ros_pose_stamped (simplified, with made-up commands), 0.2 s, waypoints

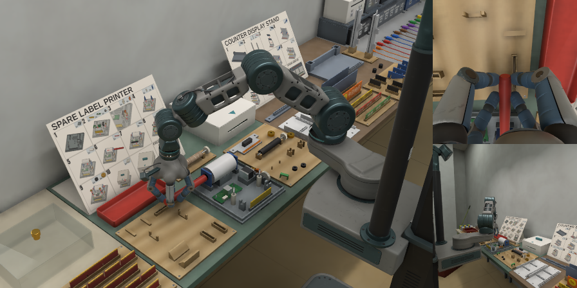R 511 331 53, 1 0 -100, 66 -75 0, 30, tips 0 -24 157, 25 0 157, 0 25 157, -25 0 157. Base. Camera -374 1217 1130, 51 -64 -58, -77 -64 2
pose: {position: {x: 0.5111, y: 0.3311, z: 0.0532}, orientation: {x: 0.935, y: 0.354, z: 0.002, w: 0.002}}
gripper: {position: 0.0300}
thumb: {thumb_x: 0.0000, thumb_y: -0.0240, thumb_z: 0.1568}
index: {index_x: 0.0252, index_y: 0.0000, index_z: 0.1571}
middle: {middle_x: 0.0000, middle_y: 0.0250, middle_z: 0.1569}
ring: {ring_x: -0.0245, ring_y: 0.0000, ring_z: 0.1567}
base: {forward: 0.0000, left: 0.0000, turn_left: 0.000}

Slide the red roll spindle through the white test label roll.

pose: {position: {x: 0.5112, y: 0.3248, z: 0.0531}, orientation: {x: 0.935, y: 0.354, z: 0.002, w: 0.002}}
gripper: {position: 0.0151}
thumb: {thumb_x: 0.0000, thumb_y: -0.0060, thumb_z: 0.1478}
index: {index_x: -0.0037, index_y: 0.0000, index_z: 0.1411}
middle: {middle_x: 0.0010, middle_y: -0.0030, middle_z: 0.1409}
ring: {ring_x: 0.0023, ring_y: 0.0000, ring_z: 0.1409}
base: {forward: 0.0002, left: 0.0000, turn_left: 0.000}
